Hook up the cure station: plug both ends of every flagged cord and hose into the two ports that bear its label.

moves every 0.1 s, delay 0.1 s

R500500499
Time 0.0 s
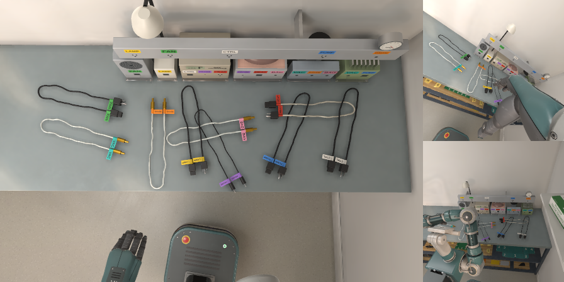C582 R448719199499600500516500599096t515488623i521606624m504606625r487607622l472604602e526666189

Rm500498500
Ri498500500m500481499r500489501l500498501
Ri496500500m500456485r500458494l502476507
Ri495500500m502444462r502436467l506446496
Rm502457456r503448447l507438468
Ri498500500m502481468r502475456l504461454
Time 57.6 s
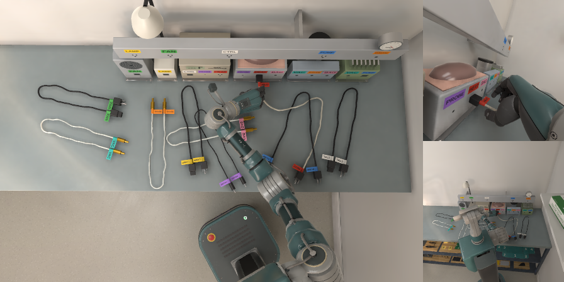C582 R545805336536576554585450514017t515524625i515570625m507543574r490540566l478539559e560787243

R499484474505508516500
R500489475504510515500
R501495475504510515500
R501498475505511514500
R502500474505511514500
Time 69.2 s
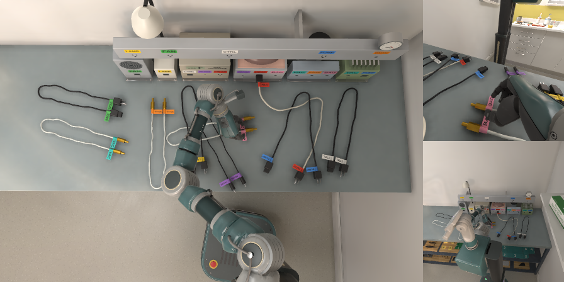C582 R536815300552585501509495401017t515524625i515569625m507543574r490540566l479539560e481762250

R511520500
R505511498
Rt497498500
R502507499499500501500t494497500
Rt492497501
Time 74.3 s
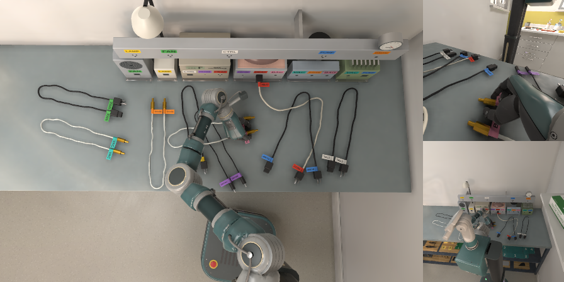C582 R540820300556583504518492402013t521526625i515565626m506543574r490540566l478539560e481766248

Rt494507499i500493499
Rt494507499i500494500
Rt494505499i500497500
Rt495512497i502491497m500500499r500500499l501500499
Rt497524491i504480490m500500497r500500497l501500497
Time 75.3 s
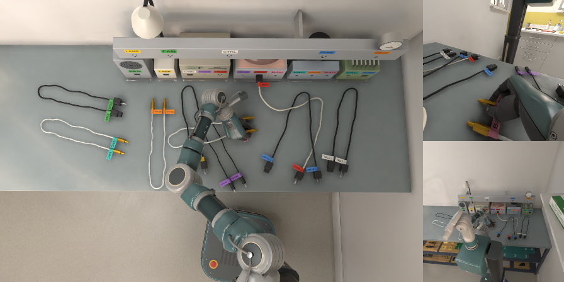C582 R540821299555583503518492402002t521533624i516556625m506544571r490540562l479539556e481766247

Rm500500497r500501497l500500498
R500500498
R500499498m500500497r500501497l500501498
R501496498
R501494498t498531486i506471485m500500497r500501498
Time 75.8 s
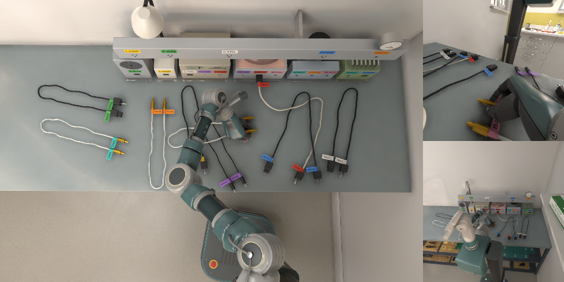C582 R540821299555583503518491402002t521533625i516556625m507544566r490541558l479539553e481766247

R501492498t497523491i504478490m500500497l500501499
R500490499t496515495i503486495l500501499
R500487499m500501498r499501499
R501484499l500501499
R501482499m500501500r500502499
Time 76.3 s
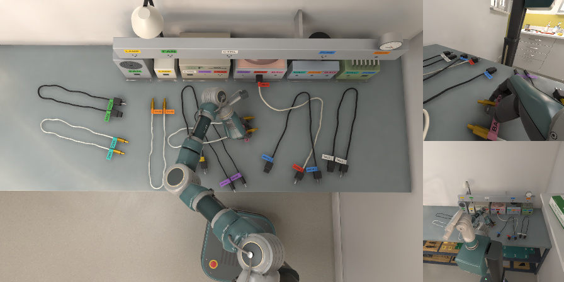C582 R539816299555584502518491402004t519532625i517557626m507544563r490542556l478541551e480764247

R501480499
R501485498t501515495
hold
hold
hold
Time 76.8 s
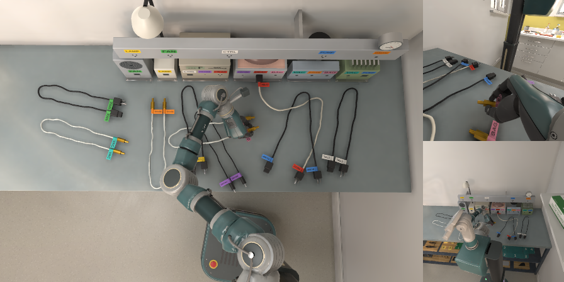C582 R539809299555584503518491402004t518532625i518558626m507545562r490543556l478542551e478762247

R501499499
Rt502516495i501485494
R509494502500496500500
R521487506500491500500
R531484510500487500500e505502503
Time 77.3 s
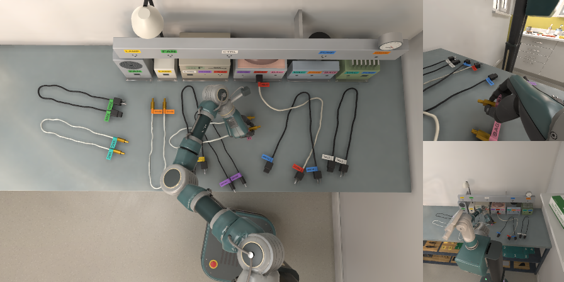C582 R542807300555583505522491403004t520532625i516557625m507545562r490543556l478542551e478762247

R537484512500484500500e506503504
R540486513500482500500t500518494i502484493
R540488513500482500500t500521493i503481492
R540490513500482500500t500525491i504478490
R540492513500482500500t501528489i505475488
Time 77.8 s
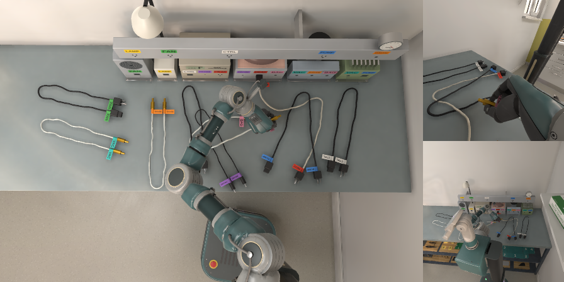C582 R562800308551584521550491414003t521532625i516557625m507545562r490543556l478542551e481765248

R540495514500482500500t501530487i506472486
R540497514500482499500t501532485i506470484e515507508
R540499513500482499500t499531486
R540501513500482500500
R541503513501482500500
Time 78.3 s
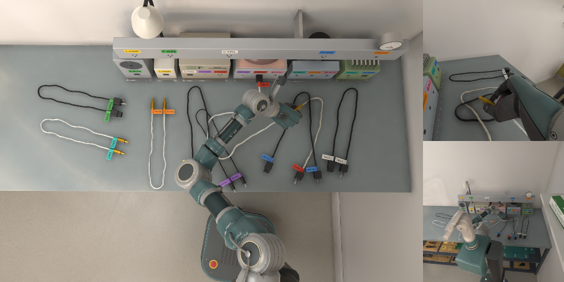C582 R583798317541584536576490435002t525534624i516556625m507545562r490543556l478542551e489770251

R541505514501482500500
R540507514500482500500
R540509514500483500500t496529487
R541512514500483500500
R541516514500482500500
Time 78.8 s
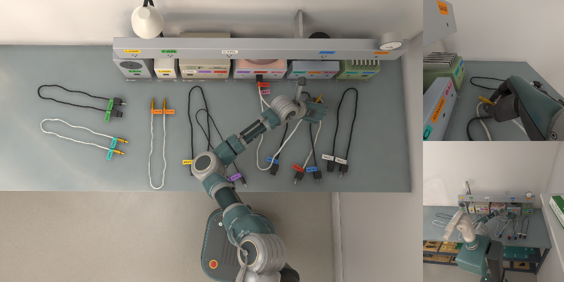C582 R604802326528584547592490463001t524534624i516556625m507545562r490543556l478542551e501773257

R535518520501484500500
R527520528501488501500
R516518530500493501500t495529487
R506512527500497500500
R500506517
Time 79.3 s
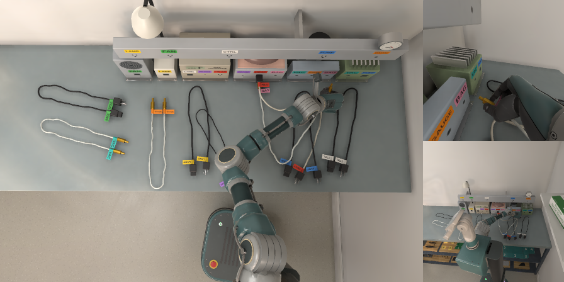C582 R618811339517584552598490485001t524534624i516556625m507545562r490543556l478542551e520776263

Rt494529487
R499500500t493521492i505477490
Rt492512496i503485494m500500499
Rt492512496
hold
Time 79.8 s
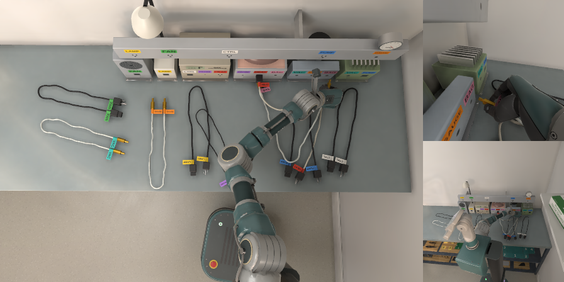C582 R618812343517584552598489485003t521533624i516557625m507545562r490543556l478542551e523775265

Rt497514495m500500501
Rt501515495
hold
R497497502
R494494507
